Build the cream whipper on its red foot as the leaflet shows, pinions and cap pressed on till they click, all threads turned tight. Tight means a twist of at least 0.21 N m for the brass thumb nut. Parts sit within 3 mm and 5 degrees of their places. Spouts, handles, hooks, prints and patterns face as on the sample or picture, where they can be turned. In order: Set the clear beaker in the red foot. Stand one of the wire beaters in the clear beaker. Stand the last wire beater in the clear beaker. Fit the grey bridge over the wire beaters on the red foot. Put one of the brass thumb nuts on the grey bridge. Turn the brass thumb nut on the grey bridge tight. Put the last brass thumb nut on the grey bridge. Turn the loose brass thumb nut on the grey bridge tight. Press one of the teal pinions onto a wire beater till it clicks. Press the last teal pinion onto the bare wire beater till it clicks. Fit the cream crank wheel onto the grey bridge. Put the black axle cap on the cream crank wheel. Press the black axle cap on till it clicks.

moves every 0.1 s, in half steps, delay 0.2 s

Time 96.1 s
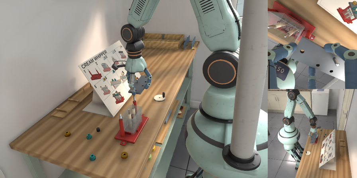C529 R496610446502600499537500593066t500454646i533518646m465519646e540479416

R460510418
R466516428
R474516447
R482514464t500509499i476493492m523493493
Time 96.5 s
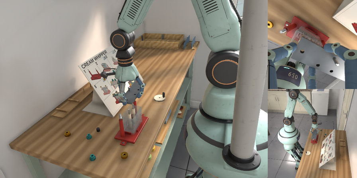C529 R487611428502600500538499593066t500454646i534518646m465519646e536480411

R493508483
hold
hold
hold
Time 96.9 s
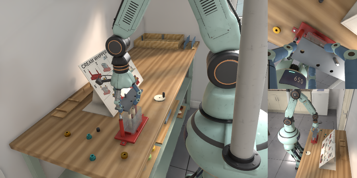C529 R485614423501600500538500593066t500454646i533518646m465519646e533481410

R498498499500502500500
R497500496
R497500492
R495500491
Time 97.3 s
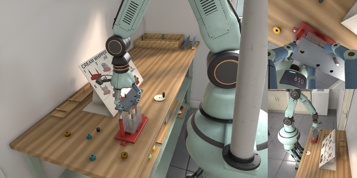C529 R485614423501600500538500592066t500454646i533518646m465519646e533481410

R494500490
R494500490
R494500490
R494500490
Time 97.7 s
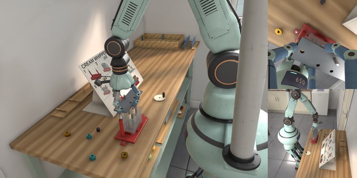C529 R484614421501600500538500592066t500454646i533518646m465519646e532481409

R494500490
R495502491t501508499i476494492m524494493
R495506491
R496508494
